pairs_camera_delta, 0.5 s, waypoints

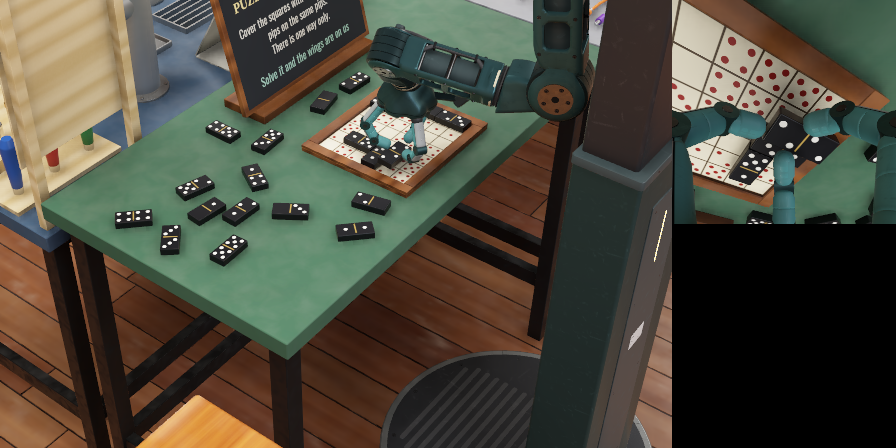R 110 -129 1922, -7 75 66, -59 50 -63, 34, tips 0 -25 136, 23 13 137, -21 12 137. Base. Camera 1168, 0 -77 -64

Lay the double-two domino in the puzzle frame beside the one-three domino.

position x=-3 y=+11 z=+11 rotation rx=-0.4 ry=-0.5 rz=+0.1 grip=-15 thumb thumb_x=+0 thumb_y=+0 thumb_z=+0 index index_x=-5 index_y=-2 index_z=-2 middle middle_x=+4 middle_y=-2 middle_z=-2 | base forward=+0 left=+0 turn_left=+0.0
